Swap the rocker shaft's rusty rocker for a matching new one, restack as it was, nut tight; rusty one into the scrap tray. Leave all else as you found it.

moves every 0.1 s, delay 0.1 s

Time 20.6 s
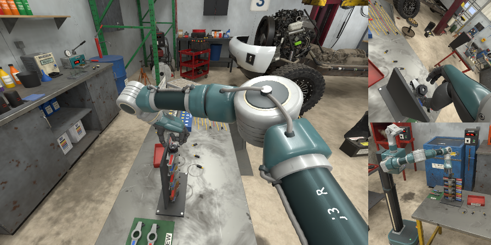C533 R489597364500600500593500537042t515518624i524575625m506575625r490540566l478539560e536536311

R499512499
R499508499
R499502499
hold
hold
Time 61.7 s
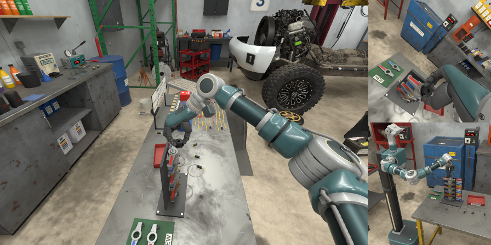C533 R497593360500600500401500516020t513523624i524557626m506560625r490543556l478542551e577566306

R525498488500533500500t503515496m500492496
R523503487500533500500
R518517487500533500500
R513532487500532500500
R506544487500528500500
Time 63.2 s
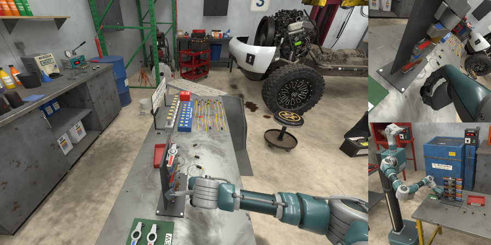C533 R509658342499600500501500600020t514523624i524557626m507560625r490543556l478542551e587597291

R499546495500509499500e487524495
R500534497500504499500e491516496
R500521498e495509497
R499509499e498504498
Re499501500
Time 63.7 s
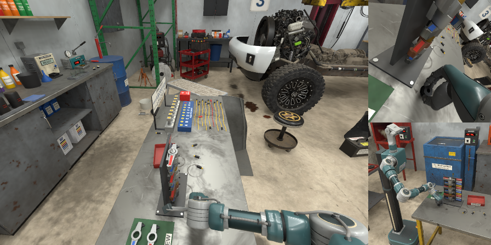C533 R509674341500600500509500600020t514523624i524557626m507560625r490543556l478542551e583605289

hold
hold
R499501499t502512498i498494498m499494498
Rt501504499i499498499m500498499
Rt500499500i500501500m500501500
Rt500499500i500501500
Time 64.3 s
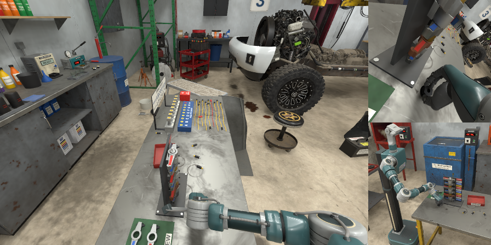C533 R509674341500600500509500600021t515523624i524557626m506560625r490543556l478542551e583605290

R500500499t500498500i500502500m500502500
Rt500498500i500503500m500503500
Rt500495500i500507500m500508500r500499501l500499501
Rt500493500i500515500m500512500r500497503l501497503
Rt500496500r500498506l500498505
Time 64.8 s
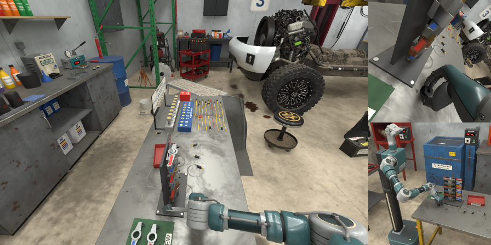C533 R509674341500600500509500600035t514517624i524566626m506569625r490541557l478540552e583604289

Rt501500500
Rt501503500r500500503l500500502
R499495499t500504501r500500502l501500502
R499489499r500500502
R499482500t500502500r500500502
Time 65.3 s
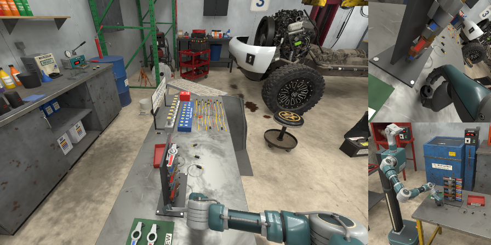C533 R509672341500600500509500600041t515519625i524574626m506574625r490540563l479539557e584604290

R499479499r500500502l500500502
R499481499r500500502
R499487499r500500502l500500502
R499493499
hold
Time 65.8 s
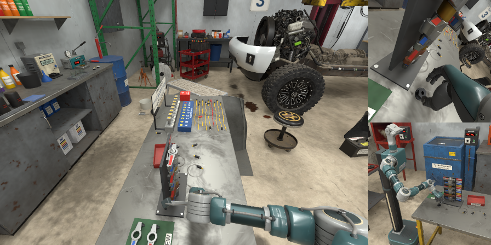C533 R509664341500600500509500600039t515520624i524574626m506574625r490540566l478539559e585601291

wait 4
R500500500
hold
hold
hold
Rt500499500i499502500m500499500
Rt500492502i498509502m499491496
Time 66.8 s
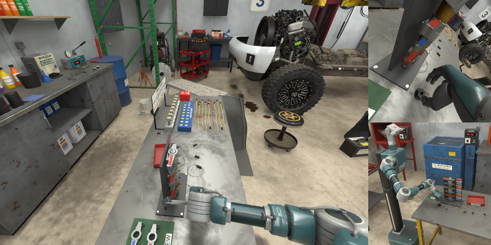C533 R509664341500600500509500600040t515520624i524574626m506574625r490540566l478539560e585601291

Rt500481501i496521501m499475479
Rt500474499i495526498m499471459
Rt500476497i494521496m499481460
Rm500494476
Ri497504499m501499491
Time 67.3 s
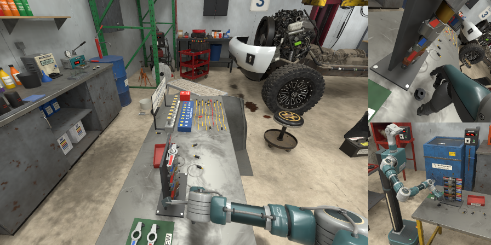C533 R509664341500600500509500600070t515489623i517605624m505543580r490540566l478539560e585601291

Rm501500495
Ri499500500m501500496
Rt500505501i499499500
R499494499t500512502i499494502
R499486499t500516501i500490501e503492503
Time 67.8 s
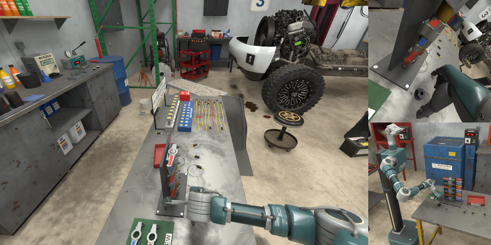C533 R509663341500600500509500600065t515493624i515602625m506543575r490540566l478539560e585601291

R500473500502502502500t500513500i500489500e506487503
R501461501503505504500t500510500i500490500e509486502
R501456502504508508500t500511500i500490500e510488499
R502459504506511511500t500508500i500488500e512492496
R503463506508514514500t500506500i500490500e512496493
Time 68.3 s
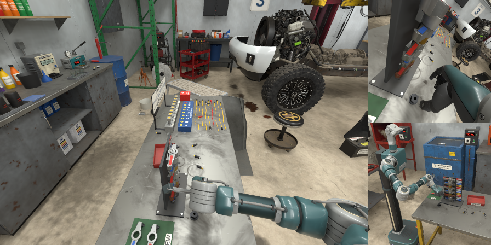C533 R509644343489599507521495598036t515512624i515584626m506543575r490540566l478539560e589595291

R504466506509515514500t500503500i500495500e510498493
R503467505508514514500t500503500i500495500e508499493
R503468505508514514500e507499494
R503468506508515515500t500503500e505500496
R502468506509515515500t500503499i500495499m500500499e503501497
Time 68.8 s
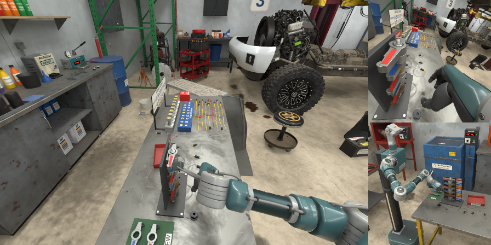C533 R511624348466589530551491585027t515517624i515575626m506543575r490540566l478539560e593594288

R502468505509515514500t500499500i500499500
R502468505509514514500t500501500i500501500
R501469505508514514500i500502500m500501500
R501469505508514515500
R494471505508513513500e489502509
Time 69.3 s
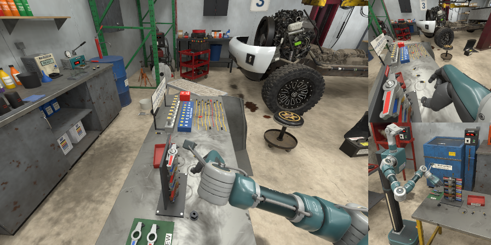C533 R512609352456574551572495569026t515518624i515575625m506544574r490540566l478539560e592596288

R484473506507512511500e479502517
R470478506505508508500e467503523
R460486505502504504500e460502525
R463492503501502501500
R474495501
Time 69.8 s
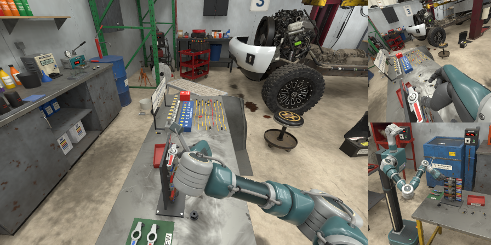C533 R497598356455564562581500559026t515518624i515575625m506544574r490540566l478539560e575597299

R487498499
R495499499
hold
hold
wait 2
R494506502
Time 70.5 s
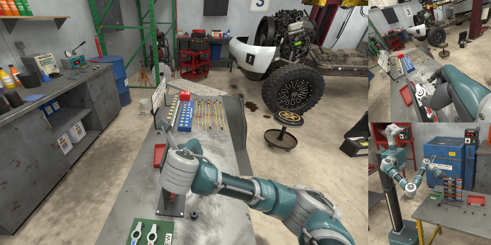C533 R494598356455564562581500559026t515518624i515575625m506544574r490540566l478539560e571597301

R490513505
R489519507
R491520507e498506498
R496518505500499500500
R501514505
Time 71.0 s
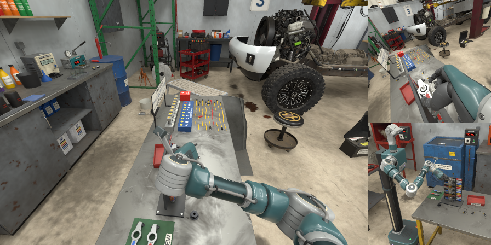C533 R490606359455564562580500559026t515518624i515575625m506544574r490540566l478539560e569600300

R502510506
R499505508
R498501505
hold
R499499499
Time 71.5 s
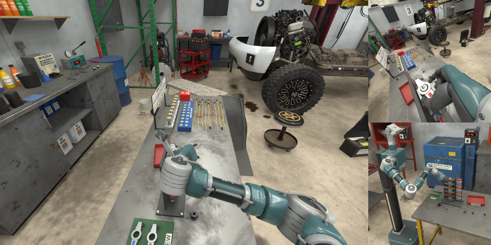C533 R491610363454564561580500560027t515518624i515575625m506544574r490540566l478539560e569601299

hold
Rt500503500i500498500
Rt500501500i500496500
Ri500496500
Ri500496500
